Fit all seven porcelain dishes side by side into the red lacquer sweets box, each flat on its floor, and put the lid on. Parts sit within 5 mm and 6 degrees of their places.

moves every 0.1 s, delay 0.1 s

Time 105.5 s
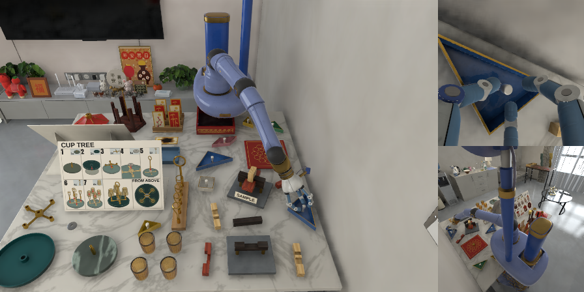C540 R590743448550579464481470407033t500475646i522512647m479512647e530657538

R503504498
hold
R500501500
hold
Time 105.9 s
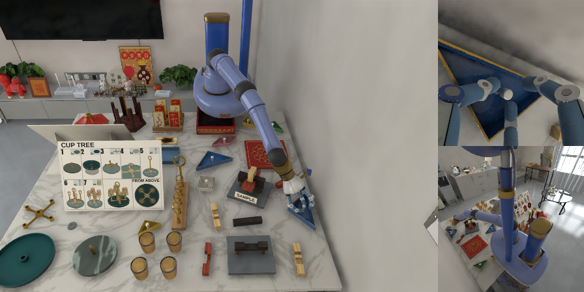C540 R591745447550579464481470407033t500475646i522512647m479512647e531660538

hold
Rt500503500i496498500m503498500
Rt500505500i495497500m504498500
Ri495497500m504498500
Rt500505500i495497500m504498500
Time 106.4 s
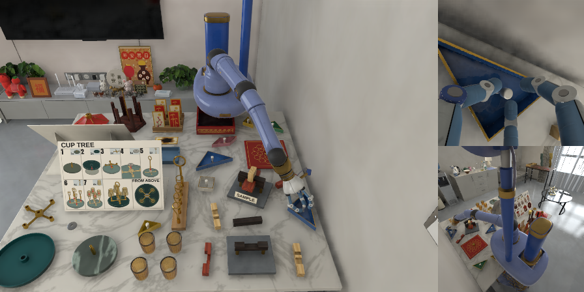C540 R590745447550579464481469407027t500479646i518510647m481511647e531660538

Rt500505500i495497500m504498500
Rt500505500i495497500m504497500
Rt500499500i494497500m504497500
Ri494497500m505497500
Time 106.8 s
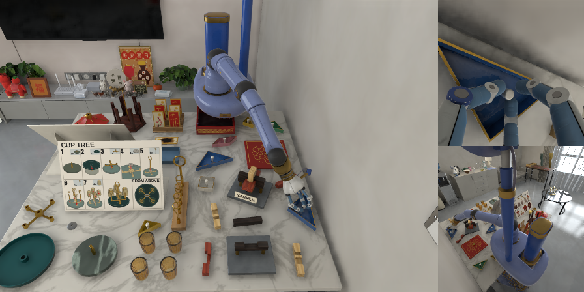C540 R591745447550579464481469407015t500484647i512507647m486508647e531660538

Ri494497500m505497500
Ri494497499m500500499
Rt500503499i495497497m505498497
Rt500509496i489494492m512494493
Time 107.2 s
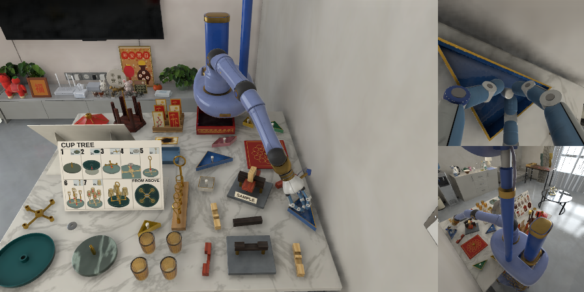C540 R590744447550579464481469407012t500481647i508504648m487507647e531660538

Rt500514494i483490488m518490490
Rt500512495i485492490m516491491
Rt500511495m514490491
hold
R500500500t500511495i485492490
Rt500512494m515489490
Ri485491490
R500499500i484491489
R500497500t500513494m516488489
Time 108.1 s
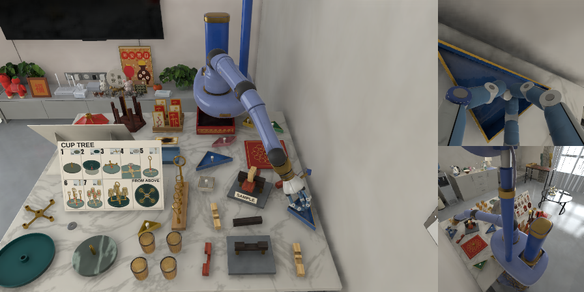C540 R591745447550579464481469407007t500484646i506503646m491507646e531660538

R500493500
R499485501
R499479503
R498473505
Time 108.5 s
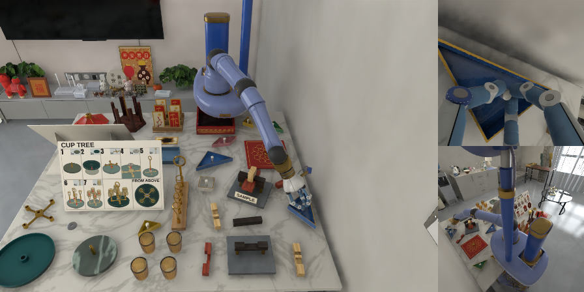C540 R590740448550579464481469407007t500484646i506503646m490506646e530654538

R498472507
R497473509
R497478510
R497484507
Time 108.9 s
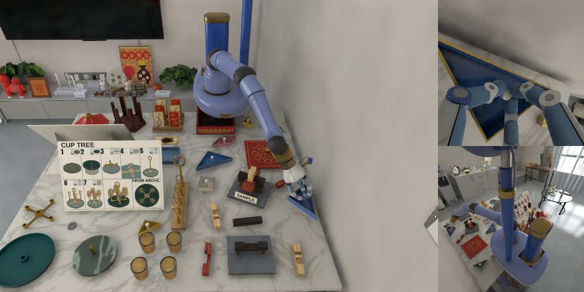C540 R589729451550579463481469407007t500484646i506503646m490506646e529640539

R498490505t500514493i485492490m515488489
hold
hold
R500499500
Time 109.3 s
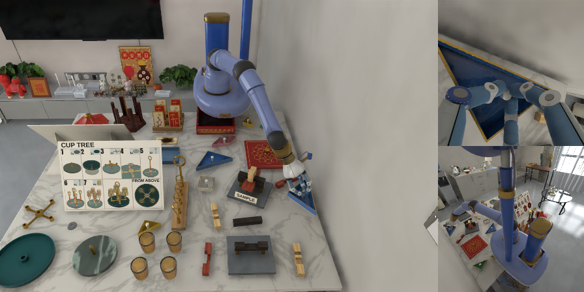C540 R589727452550579464481469407007t500484646i506503646m490506646e528637540

hold
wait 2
B495499500
B482496500
Ri486492491m515487489 B467493500
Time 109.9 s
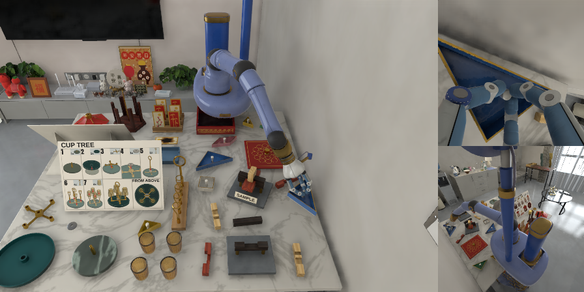C540 R589727453550579464481470407007t500484646i506503646m490506646e528637543

B455491500
B452491500
B457492500
B468494500
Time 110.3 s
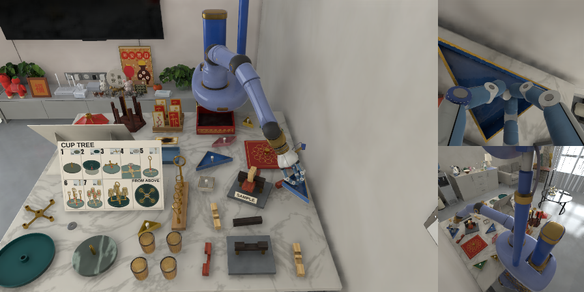C540 R585726472550579464481469407007t500484646i506503646m490506646e524637561

B484496500
B488497500
B479494500
B465491499
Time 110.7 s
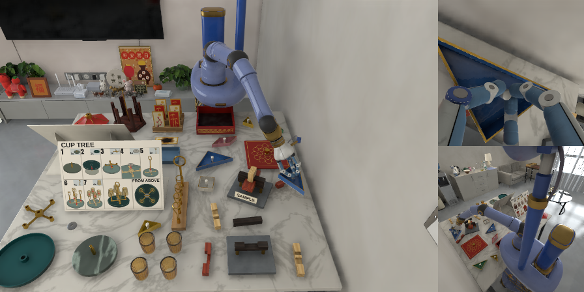C540 R583728479550579464481470407007t500484646i506503646m490506646e522637569

B453488499
B447486499
B444485499
Ri487493491 B447486499
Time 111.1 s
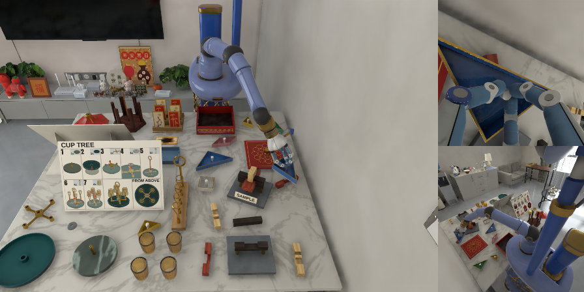C540 R577727500550579464481469407007t500484646i506503646m490506646e516637590

B454488499
B466491499
B480495499
hold
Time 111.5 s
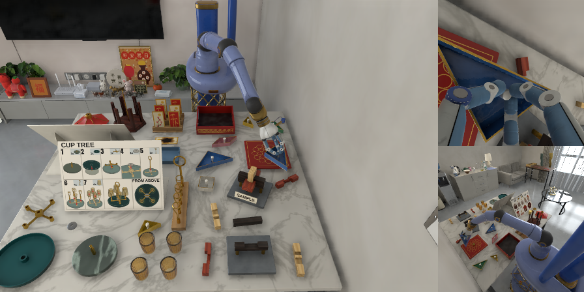C540 R572726516550579464480469407007t500484646i506503646m490506646e512637603

hold
hold
hold
hold
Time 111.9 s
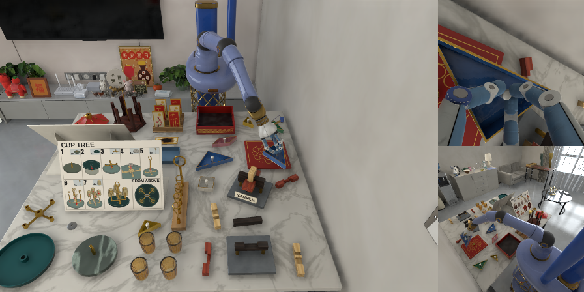C540 R572727517550579464480469407007t500484646i506503646m490506646e511637605

Rt500515492i488493492m515487488
hold
hold
R497499503500502500500
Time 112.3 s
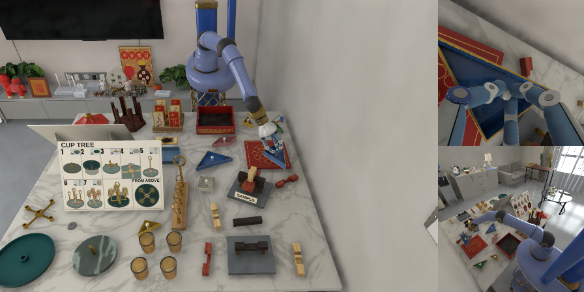C540 R572727517550579464480469407007t500484646i506503646m490506645e511637605

R493498507500504500500
R487497514501508500500
R482496520501512500500
R476495527501516500500
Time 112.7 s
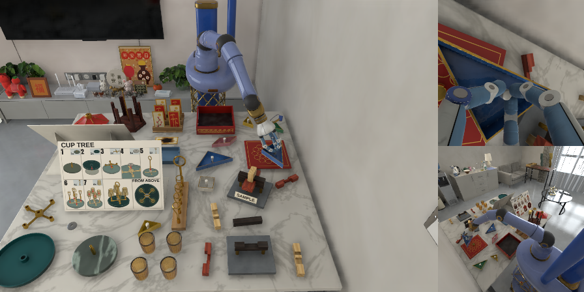C540 R568726521547579460473470409007t500484646i506503646m490506645e509628607

R471495533501519500500
R468496535502521500500
R468497536502522500500
R467498536501522500500
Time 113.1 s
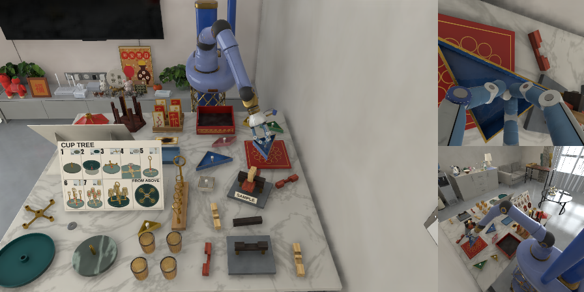C540 R557725532536579451452471417007t500484646i506503646m490506645e504616611

R467499537501522500500
R467500536501522500500
R468500536501522500500
R468501536501522500500i489493493m515486489
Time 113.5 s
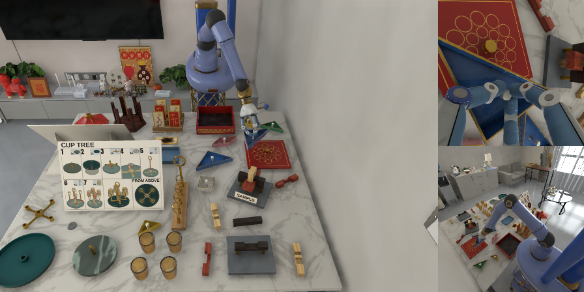C540 R541724549517579442425472440007t500484646i506503646m490506645e497605617

R468501536501522501500
R467500537501522501500
R468500536501522500500
R468501535500523500500
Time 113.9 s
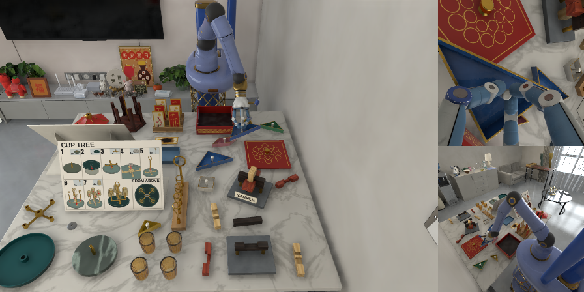C540 R529724563501580440412472461007t500484646i506503646m490505646e497601621

R468501535500523501500
R468502536501523501500
R468502536501522500500
R469504534501522500500
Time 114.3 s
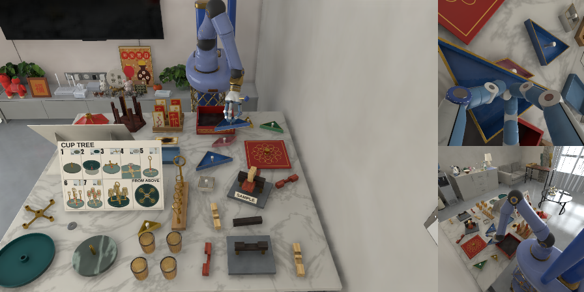C540 R515724578482580442404472491007t500484646i506503646m490505646e498598624

R471505533500521500500e500503497
R474506529500519500500
R478506524501516500500
R486505516501511500500
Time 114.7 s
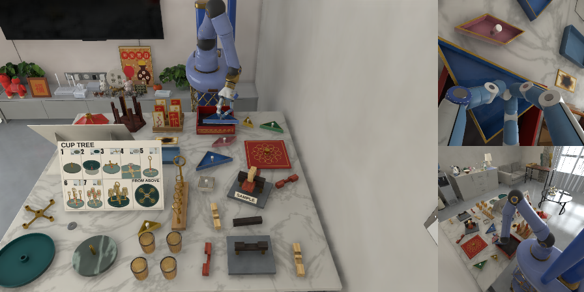C540 R502725592467580449406472519007t500484646i506503646m490505646e498598624

R492503510500507501500
R496501505
hold
hold
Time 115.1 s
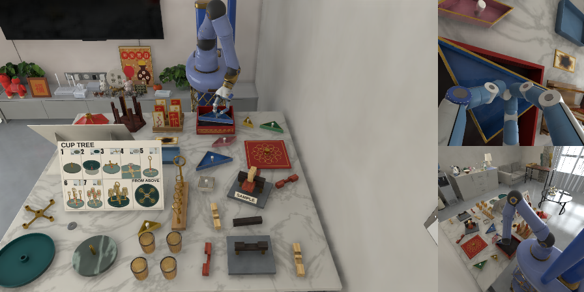C540 R498727597461579454409472529007t500484646i506503646m490505646e498599623

hold
R500502503
R499505505
R499508503500499500500t500516491i489494493m514485488
R499510500500498500500
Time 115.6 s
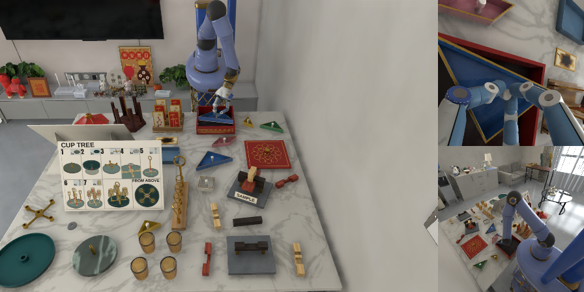C540 R498728598461580454408472529007t500484646i506503646m490505646e499601621

R499510498500496500500
R498509496500495500500
R498509494500494500500
R498509493500493500500
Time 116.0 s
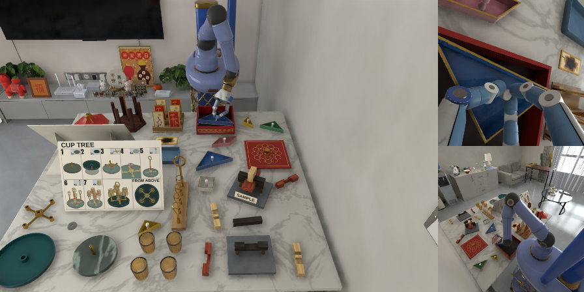C540 R497732597463579452407471524007t500484646i506503646m490505646e499604618

R498508493500492500500
R497508493499492500500
R498509494499493500500
R498509495500495500500
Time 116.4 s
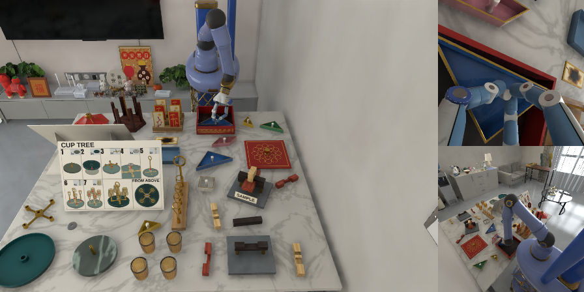C540 R496737594469579448405471513007t500484646i506503646m490505646e498609614

R499508496500496500500
R499507497
R500506498
R500505498
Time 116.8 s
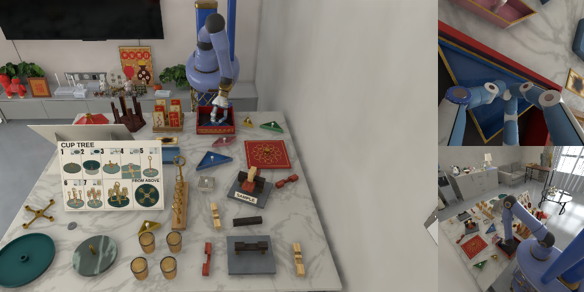C540 R496740592471579446405471509007t500484646i506503646m490505646e497613612

R500503498
R500502499
R500501499
R500501499
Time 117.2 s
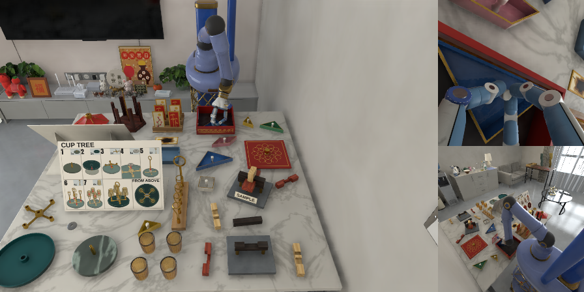C540 R496742592471579446405471509007t500484645i506503646m490505645e497614611

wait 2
Rt500508496i495496497m508492495
R500499499t500499500i499500500m501500500
Ri501501500m499500500
R500497500t500499500i502501500m499501500
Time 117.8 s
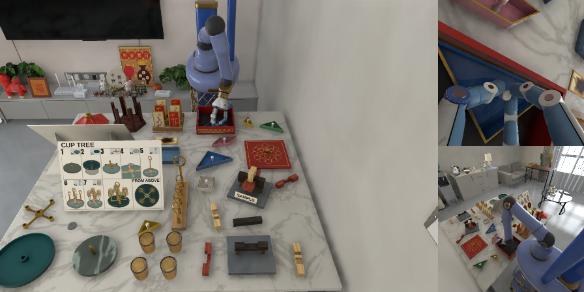C540 R496742592471579446405471509009t500482646i506503646m489506646e497614611

R500492501t500499500i502501500m499501500
R499486500501499500500t500498500i503502500m498501499
R499480494503496502500t500491500i511507500m491505499
R499478486506491504500t500489500i515509500m489506500
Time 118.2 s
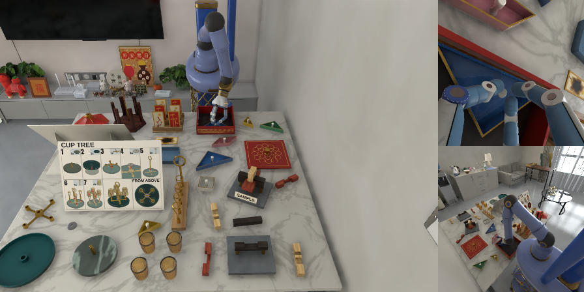C540 R496738591472580447405471507014t500480646i508505646m487507646e497610613

R499485477510486506500t500493501m491505501
R498492470513481507500t500499501i508505501m495503501
R498496465515478507500i504502501
R498498465515477507500t500501500
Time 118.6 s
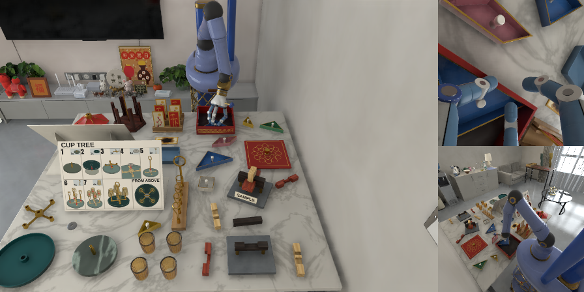C540 R495733579476586455410463476037t500473647i523513646m477513646e495600621

R498498466514477507500e508500502
R499498467513477506500e509503499
R499498467511478504500e494507493
R499499467510478504500e469510486
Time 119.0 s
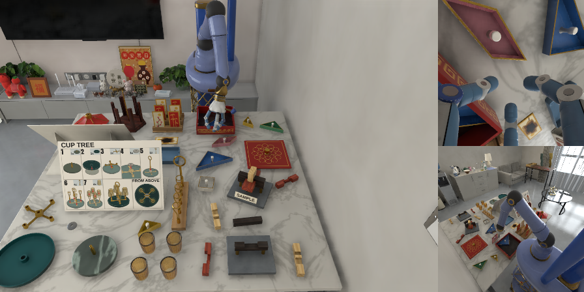C540 R495732568481591465424463447038t500473647i523513647m477513646e498600622

R497499467511477504500e452516481
R496499467512476503500
R497499466512475502500
R497500465512474501500
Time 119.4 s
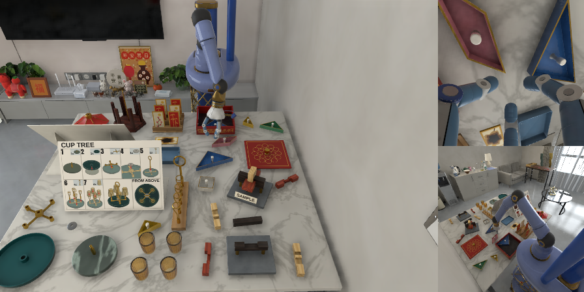C540 R494732552487596477452473417038t500473647i523513647m477513646e476610613

R497500465511473501500
R497500464510472500500
R497500464510473499500
R497500464510473498500
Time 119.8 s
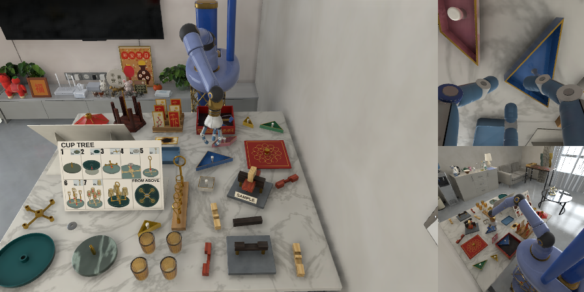C540 R493732540493599488483487402038t500473647i523513647m477513646e467622608

R498503467508475498500
R498509472506479498500
R499513480504484499500
R499514489502491499500
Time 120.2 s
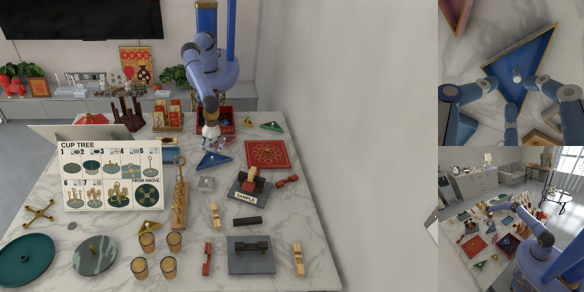C540 R492735527500600500515500401038t500473647i523513647m477513646e467642601

R500511495
hold
hold
R499500500
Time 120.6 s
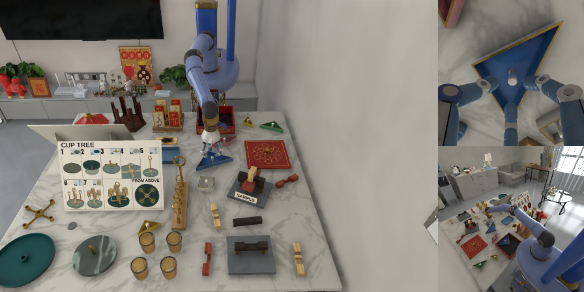C540 R493738525501600501520500402038t500473647i523513647m477513646e470649599

hold
hold
R503508499t500503500i498499500m501499500
R504516499499499501500t500505500i495497500m504498500
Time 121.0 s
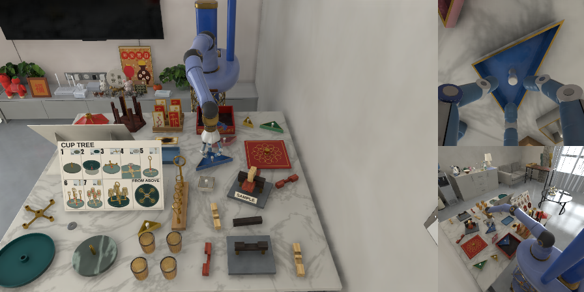C540 R492739525500600500520500402038t500473647i523513647m477513646e470649599

R503518500t500505500
R501513500t500505500i495497500m504498500
R500507500t500505500i495497500m504498500
Rt500505500i495497500m504498500
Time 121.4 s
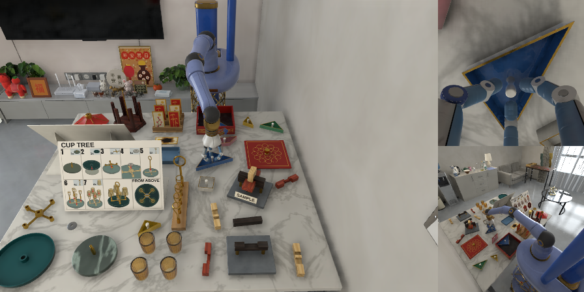C540 R493746525500600500521500402025t500480647i517510647m481511646e472654598

Rt500505500i495497500m504498500
Rt500505500i495497500m504498500
Rt500505500i495497500m504498500
Rt500501499i495497499m504497500
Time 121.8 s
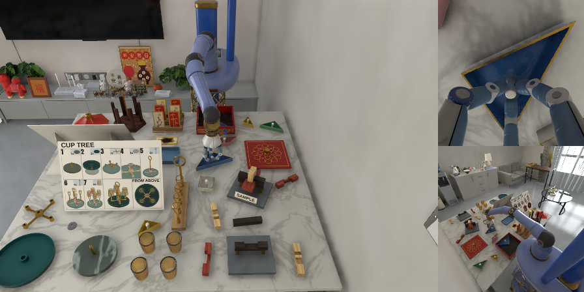C540 R493746525500600500521500402015t500485647i513507647m486509647e472654598

Rt500500499i499500499m504497500
Rm504497500
Rm504498500
Rm505498500
Rt500503499i496497498m503498498
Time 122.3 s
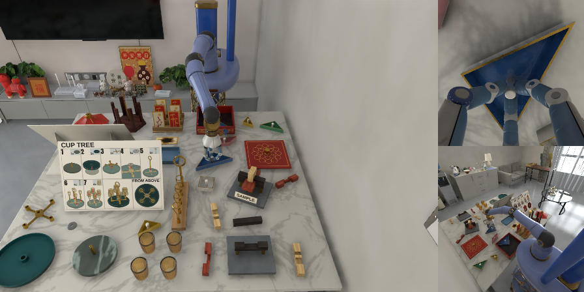C540 R493746525500600499521500402011t500484647i512507647m491505647e472654598

Rt500508496i489493494m509494494
Rt500514493i482490489m515491489
Rt500512494i484491490
Rt500510496i488493493m511494493
Ri488492493
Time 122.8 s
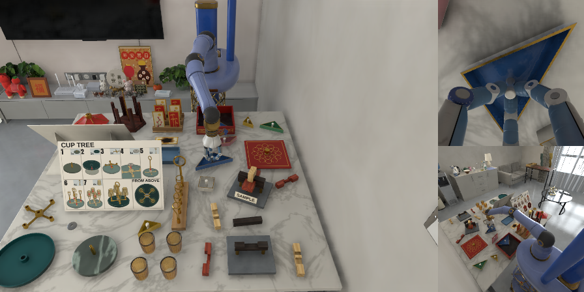C540 R493746525500600499521500402008t500486646i511507646m492505646e472654598

R500498500
R500491500
R500482500
R501469503500499499500
R502461509501497499500t500510494i487491492m512493492e491466506
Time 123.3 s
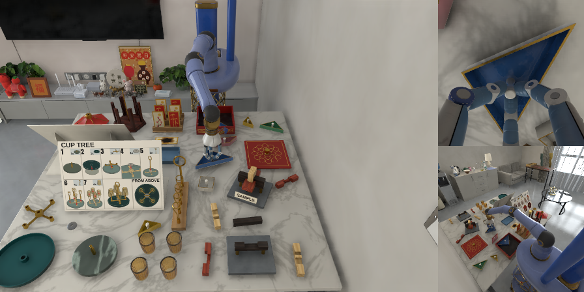C540 R494741525500600499521499402008t500486646i511507646m492505646e470649599

R502465522501493500500t500512494i485490491m514492491
R505478536500488500500t500513493i484489489m515491490
R507489548500484500500t500514493i483489489m516491489
R508496555501482500500
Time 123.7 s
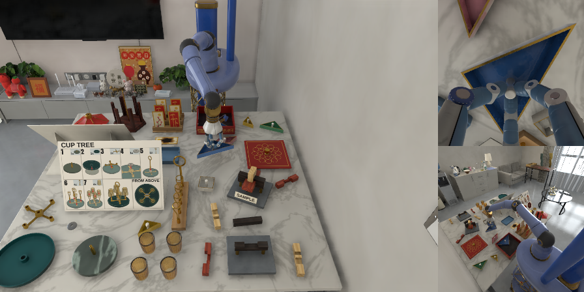C540 R495729536500600499533499406008t500486646i511507646m492505646e462631605

R508499559501480500500
R508499560501480500500
R509499559501481500500e492472518
R509500558502481500500e496475517
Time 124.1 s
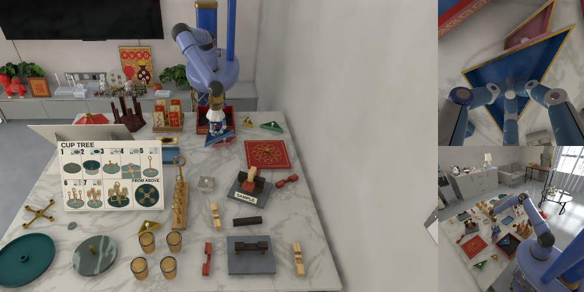C540 R499728560500600498558499418008t500486646i510507646m492505646e456617613

R509500559502480500500e497477516
R509500558501480500500e498479516
R509500558501480500500e502480515
R509500559501480500500e504481514
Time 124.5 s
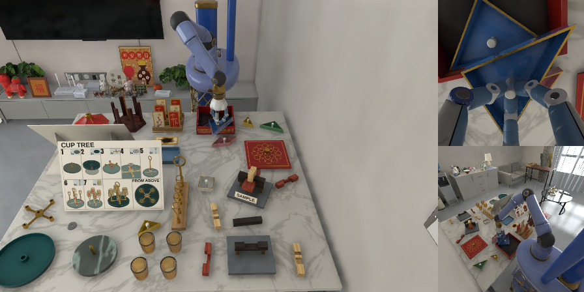C540 R503729584500600498578499438008t500486646i510507646m492505646e456607620

R508499556501481500500e507482512
R508500553502483500500i484488489m515491490
R507500540502487500500
R504500526501491500500
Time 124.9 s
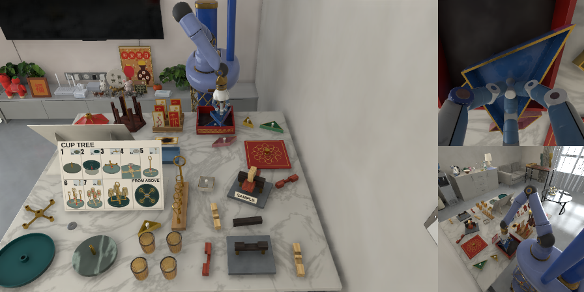C540 R506728606500600499592500460008t500486646i511507646m492505646e460601624

R502500513
hold
R500499501501499500500
R500499500
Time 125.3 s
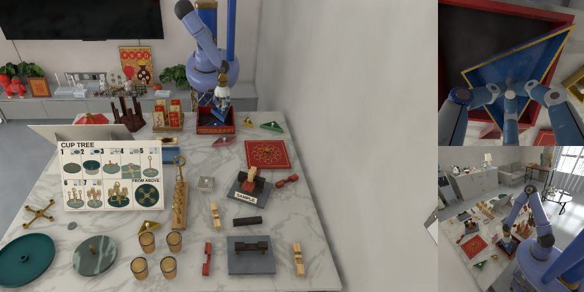C540 R507729611500600499594500465008t500486646i511506646m492505646e460600625

hold
R500500500
R501502498502499500500
R502505498503497500500
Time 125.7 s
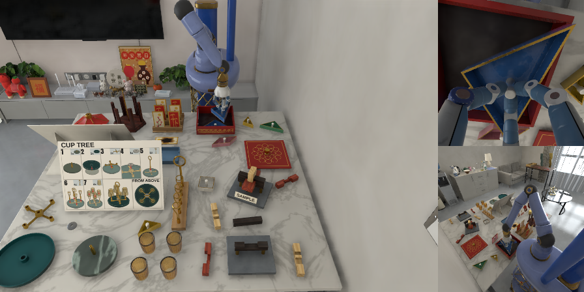C540 R507729611500600500594500466008t500486646i511506646m492505646e460601624

R502509498503497500500
R503511499501496500500
R508510499500492500500
R514507498500488500500
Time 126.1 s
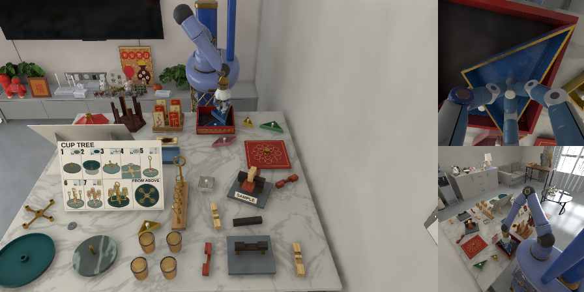C540 R508732611500600503595501470008t500486646i511506646m492504646e460605621

R515506498500487501500e501517486
R513505498500489500500e487527485
R508504498e486522490
R503504500499498500500e493513494
